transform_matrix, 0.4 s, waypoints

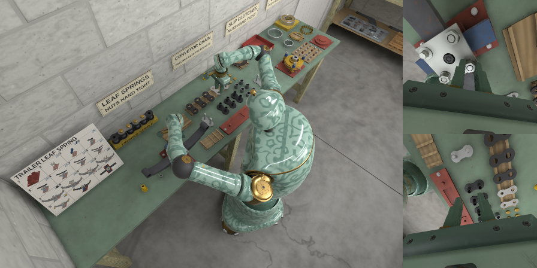R 382 -326 244, 0 0 -100, 79 -62 0, 31. L 526 13 120, 0 0 -100, 32 -95 0, 18. Base. Camera 225 606 1268, 14 -51 -85, -96 -27 0
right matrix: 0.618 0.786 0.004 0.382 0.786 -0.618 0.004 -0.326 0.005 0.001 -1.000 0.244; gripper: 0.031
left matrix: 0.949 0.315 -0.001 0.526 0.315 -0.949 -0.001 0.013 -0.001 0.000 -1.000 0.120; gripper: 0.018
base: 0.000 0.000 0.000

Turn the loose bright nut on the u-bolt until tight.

right matrix: 0.618 0.786 0.004 0.383 0.786 -0.618 0.004 -0.326 0.005 0.001 -1.000 0.244
left matrix: 0.957 0.291 -0.002 0.526 0.291 -0.957 -0.001 0.013 -0.002 0.000 -1.000 0.120; gripper: 0.029
base: 0.000 0.000 0.001
